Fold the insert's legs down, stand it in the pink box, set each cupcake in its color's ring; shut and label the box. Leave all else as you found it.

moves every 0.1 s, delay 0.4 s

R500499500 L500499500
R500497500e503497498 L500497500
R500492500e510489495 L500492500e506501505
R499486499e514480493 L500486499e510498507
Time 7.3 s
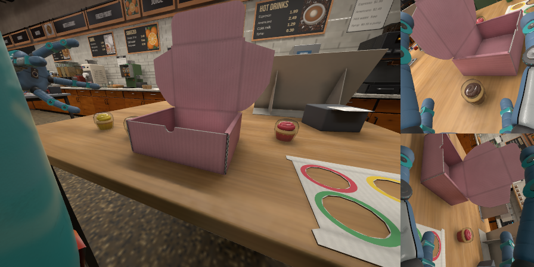C520 R537496262436508577570463561126t500427623i572500623m500572623r428500623e573546173 L429493332599507508510471405126t500573623i573500623m500427623r427500623e381527266 E545521

R499480499e514474493 L500481499e509492507
R500475500e514471496 L500476500e507487508
R500473500e514469498 L500473500e505485509
R500476500e510472497 L500476500e504484506
R499479500e506475496 L500479500e504484504
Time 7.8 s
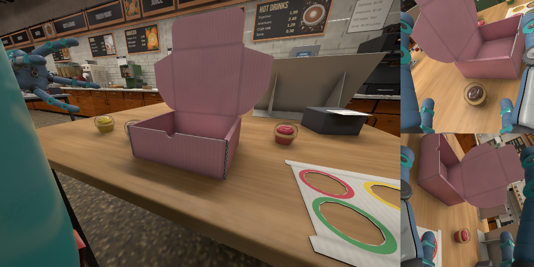C520 R537496262437508577570463561126t500427623i572500623m500572623r428500623e577545172 L429493332599507508510471405126t500573623i573500623m500427623r427500623e383531268 E545521

R499479500e505475496 L499479500e504484503
R500478500e505475496 L500479500e504483503
R500479499e505475496 L500479500e504483503
R500479499e505476496 L500479499e503483503
R500479500e505476497 L500479500e503483503
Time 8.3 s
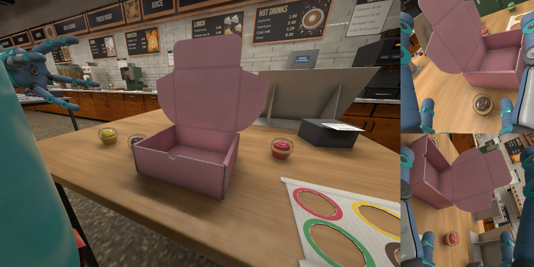C520 R537495262437508577570463561126t500427623i572500623m500572623r428500623e584541170 L429492332599507508510471405126t500573623i573500623m500427623r427500623e386534272 E545521

R500480500e504476496 L500480500e504484503
R500479500e505475497 L500478500e504483503
R500479500e505475497 L500479500e504483503
R500479500e506474497 L500479500e504483503
R500481500e506474495 L500481500e505484503
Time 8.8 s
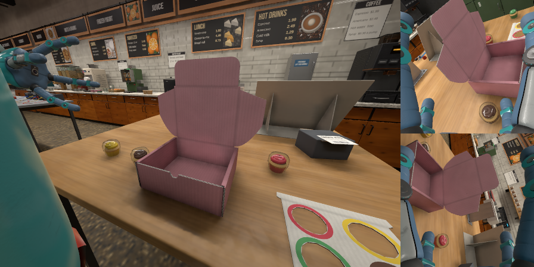C520 R537495262437508577570463561126t500427623i572500623m500572623r428500623e587538169 L429492333599507508510471405126t500573623i573500623m500427623r427500623e388536274 E545521

R499485500e504476493 L500485500e507486501
R499492500e504483494 L499492500e507492501
Re504492496 L499497499e504499501
hold
hold
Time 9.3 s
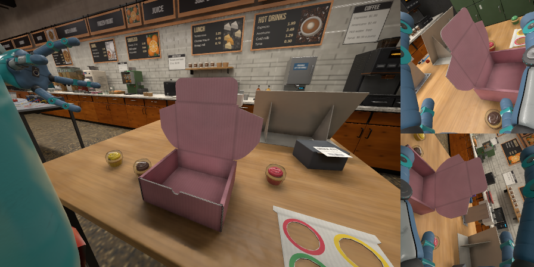C520 R537495262437508577570463561126t500427623i572500623m500572623r428500623e590534167 L429493333599507508510471405126t500573623i573500623m500427623r427500623e390537276 E545521

hold
R500498499 L500498500
E492506
E470522
E446540
E434549
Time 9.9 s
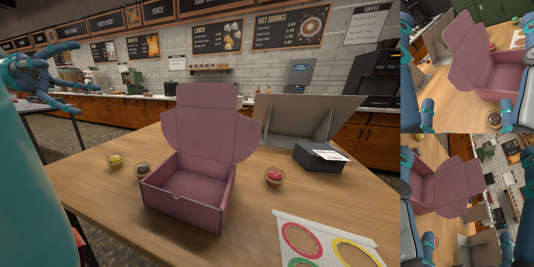C520 R537497262437508577570463561126t500427623i572500623m500572623r428500623e591533165 L429494333599507508510471405126t500573623i573500623m500427623r427500623e392538276 E545521

E446540
hold
hold
hold
hold
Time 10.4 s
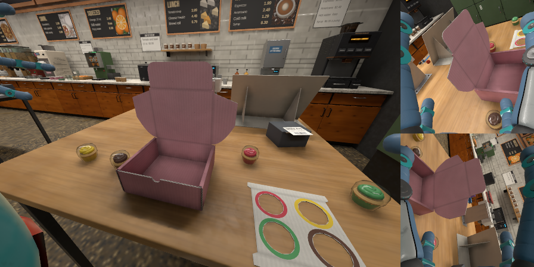C527 R530494270424508564557463573126t500427623i572500623m500572623r428500623e601530184 L411491319596507526527471408126t500573623i573500623m500427623r427500623e385535257 E535529

hold
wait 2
B500500503
B501500511
B502500524
L499499499 B502500536
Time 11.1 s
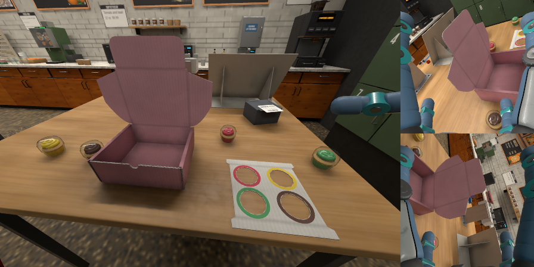C532 R526492274417508555549463579126t500427623i572500623m500572623r428500623e606528197 L401490309593507537538471412126t500573623i573500623m500427623r427500623e382534244 E529533

B503501546
R499499500500499500500 B504502555
L500499500 B504502563
R500499501 B504503569
B505504574
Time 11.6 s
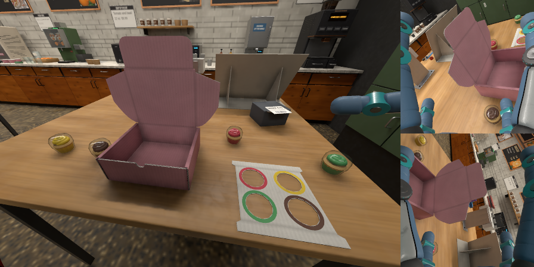C532 R526492274417508555549463579126t500427623i572500623m500572623r428500623e606528197 L401490309593507537538471412126t500573623i573500623m500427623r427500623e382534244 E529533

B505505576
B505505577
L500499499 B505506576
R500498499 B505508572
B504509568
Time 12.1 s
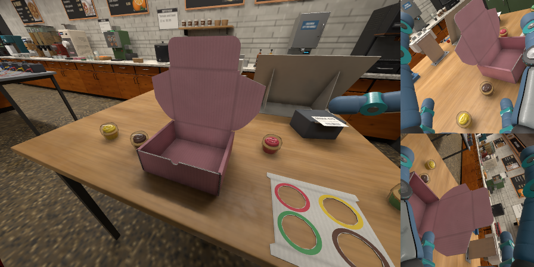C532 R525492274416508554548463579126t500427623i572500623m500572623r428500623e606528197 L401489309593507537538471412126t500573623i573500623m500427623r427500623e382534245 E529533

B504510563
L500498499 B504512556
B503513546
L500499502 B502513538
B502514533
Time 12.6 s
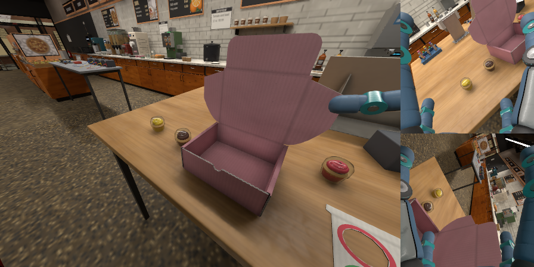C532 R525492274416508554548463579126t500427623i572500623m500572623r428500623e606528197 L401490309593507537538471412126t500573623i573500623m500427623r427500623e383534244 E529533

B503515524
B503515513
R501499500500501500500 L501500501
R501499498
hold
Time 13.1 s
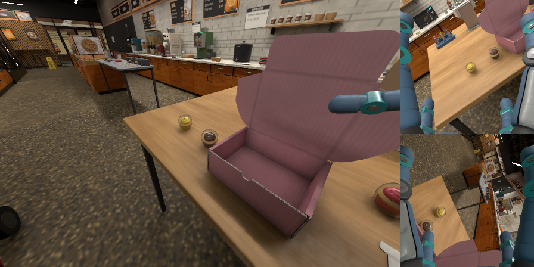C532 R525492274416508554548463579126t500427623i572500623m500572623r428500623e606528197 L401489309593507537538471412126t500573623i573500623m500427623r427500623e382534245 E529533

hold
hold
hold
B500500500
E486501
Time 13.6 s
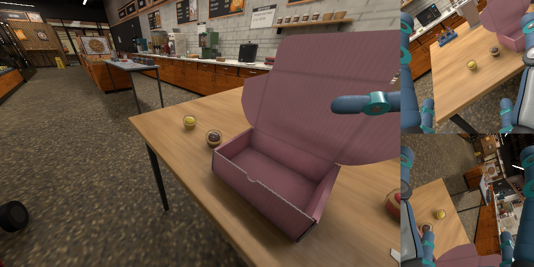C532 R526492274417508555549463579126t500427623i572500623m500572623r428500623e606528197 L401490309593507537538471412126t500573623i573500623m500427623r427500623e383534244 E529533

E459504
L501499501 E430507
E416508
E424508
R500499498 E451505
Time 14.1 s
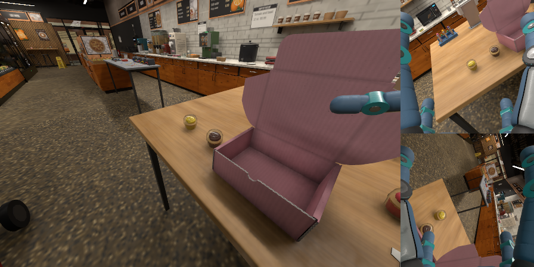C532 R525492274416508554548463579126t500427623i572500623m500572623r428500623e606528198 L400490308592507538539471412126t500573623i573500623m500427623r427500623e382534243 E528533

hold
hold
hold
L500499500
hold
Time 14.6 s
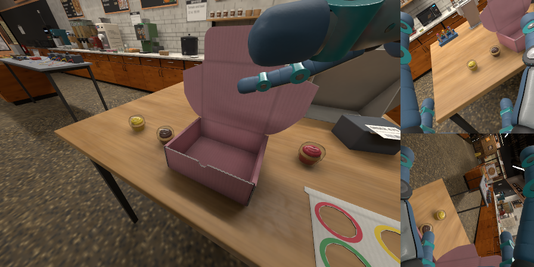C534 R507492281402508520516463591126t500427623i572500623m500572623r428500623e610527239 L378489268572507569568471432126t500573623i573500623m500427623r427500623e385533201 E507535

hold
R511509501499500493500t500505500i495500500m500495500r505500500 L500499499484499484500t500495500i495500500m500505500r505500500
R522519502498499485500t500512500i488500500m500488500r512500500 L500499498468497467500t500488500i488500500m500512500r512500500
R526523501498499482500t500511500i489500500m500489500r511500500 L500498497463496461500t500488500i488500500m500512500r512500500
R525523502498499482500t500509499i490500499m500490499r510500499 L500498498462495461500t500491500i489500500m500511500r511500500
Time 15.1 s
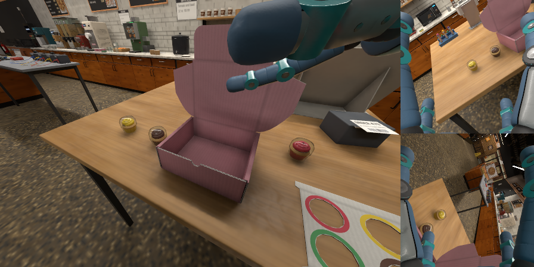C534 R506492281402508517513463592126t500427623i572500623m500572623r428500623e610527243 L377489265570507571570471434126t500573623i573500623m500427623r427500623e386533198 E505536

R525523501498499482500t500506499i490500499m500490499r510500499 L499499499462496461500t500494500i489500500m500511500r511500500
R526523500498499482500t500505500i489500500m500489500r511500500 L499499500463496461500t500495500i489500500m500511500r511500500e493471469
R526523499498499482500t500505500i490500500m500490500r510500500 L500499500463496461500t500495500i489500500m500511500r511500500
R526523498498499482500t500506500i495500500m500495500r505500500 L500499499462496461500t500494500i489500500m500511500r511500500
R525523498498499483500t500508500i496500500m500496500r504500500 L500499499462496461500t500493500i489500500m500511500r511500500
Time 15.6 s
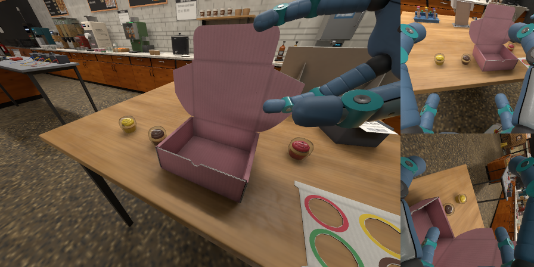C534 R516502282406532515503464593106t500440623i560500623m500560624r440500624e621518242 L377489265570508571540413470106t500560623i560500623m500440623r440500623e384525185 E505536

R525522498498499483500t500501501i494500500m500494500r506500500 L500498502465496463500t500492500i488500500m500512500r512500500e494478488
R526522497498499482500t500512500i476500496m500476496r524500496 L502495517475499471500t500491500i488500500m500512500r512500500
R525522497498499482500t500503500i499500500m500499500r501500500 L505493534486503480500t500491500i488500500m500512500r512500500
R525522497498499482500t500503499i500500501m500500501r500500501 L507493542490504484500t500489500i488500500m500512500r512500500
R525522497498499482500t500498499i511500501m500511501r489500501 L510494542491504486500t500488500i494500500m500506500r506500500
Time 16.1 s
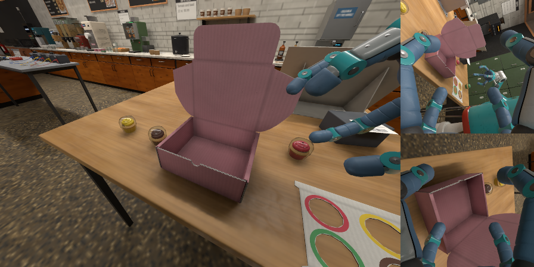C534 R531516281422561512490469594085t500449623i548500623m500548623r452500623e631507239 L377489265570507571469414540080t500551624i543500624m500457624r457500624e379507170 E505536

R525522496498499483500t500499500i507500500m500507500r493500500 L514496540491505486500t500487499i495500499m500505499r505500499
R525522496498499483500 L516498539490505487500t500496499i494500498m500506498r506500498
R525522497498499482500 L519500539489505487500t500488495i479500491m500521491r521500491
R524522497498499482500 L522502539488505488500t500496500i499500500m500501500r501500500
R524522497498499482500 L526504538487505489500t500489497i488500495m500512495r512500495
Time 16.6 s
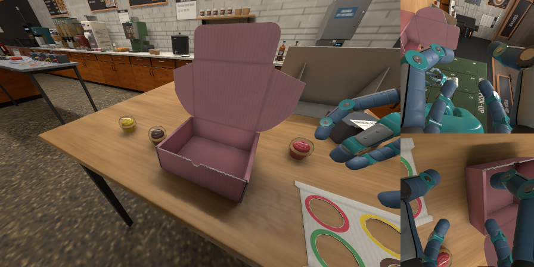C534 R546529279447584507478478595073t500455623i541500623m500541623r459500623e635498239 L381486281575501566443450565049t500535624i527500624m500473624r473500624e367503180 E505536

R524521497498499482500 L529505536487505489500t500502502i509500504m500491504r491500504
R523522497498500482500 L531508534487505489500t500502502i508500503m500492503r492500503
R521520498499500484500 L534510532486505490500
R513512499499499490500 L537513530485505492500
L540515526485505493500
